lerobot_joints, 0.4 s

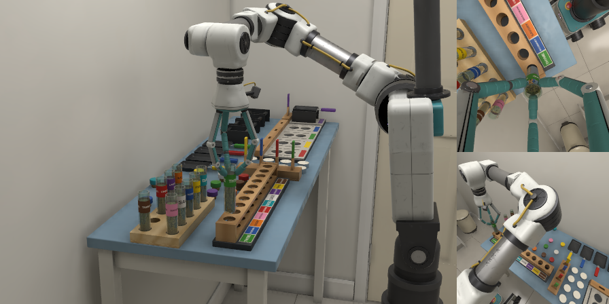R joints 124 16 -99 96 -64 87 139, 432 78 1032, 0 0 -100, -49 87 0, 22, tips 0 -17 198, 15 9 199, -15 9 199. Torso joints 272. Base. Camera 96 1334 1467, 25 -92 -29, -97 -26 0
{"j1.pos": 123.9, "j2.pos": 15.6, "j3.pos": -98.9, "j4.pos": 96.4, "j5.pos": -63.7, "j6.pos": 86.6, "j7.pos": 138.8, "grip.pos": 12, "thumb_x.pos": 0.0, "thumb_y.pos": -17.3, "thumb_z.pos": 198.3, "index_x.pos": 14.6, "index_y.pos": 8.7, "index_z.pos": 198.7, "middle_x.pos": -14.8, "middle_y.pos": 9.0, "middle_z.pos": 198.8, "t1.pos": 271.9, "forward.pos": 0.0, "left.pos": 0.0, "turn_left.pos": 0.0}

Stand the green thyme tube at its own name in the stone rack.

{"j1.pos": 123.3, "j2.pos": 15.6, "j3.pos": -99.4, "j4.pos": 96.7, "j5.pos": -64.4, "j6.pos": 85.9, "j7.pos": 138.9, "grip.pos": 4, "thumb_x.pos": 0.0, "thumb_y.pos": -2.3, "thumb_z.pos": 193.6, "index_x.pos": -5.3, "index_y.pos": -3.4, "index_z.pos": 190.9, "middle_x.pos": 5.1, "middle_y.pos": -3.2, "middle_z.pos": 191.0, "t1.pos": 271.8, "forward.pos": 0.1, "left.pos": -0.1, "turn_left.pos": 0.0}
